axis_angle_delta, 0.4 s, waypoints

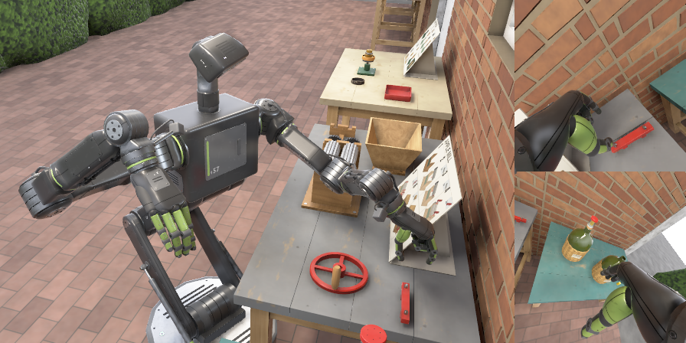R 404 -402 367, 0 0 -100, 100 0 0, 96, tips 15 -12 123, 21 106 124, 4 106 125, -13 107 122, -28 104 102. L 675 138 161, 12 2 -99, -88 -46 -12, 33, tips 15 -14 124, 15 -80 125, 6 -44 75, -10 -40 66, -22 -39 59. Base. Camera 1046 -801 925, -62 61 -49, 69 72 2

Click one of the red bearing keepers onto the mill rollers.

right position: 0.0 0.0 0.0; thumb: 0.0 0.0 0.0
left position: -1.9 0.8 -8.6; rotation: -0.20 0.91 0.36 7.7; thumb: 0.0 0.1 0.0; index: 0.0 -0.1 0.0; middle: 0.0 0.0 0.0; ring: 0.0 0.0 0.0; little: 0.0 0.0 0.0
base: 0.0 0.0 0.0
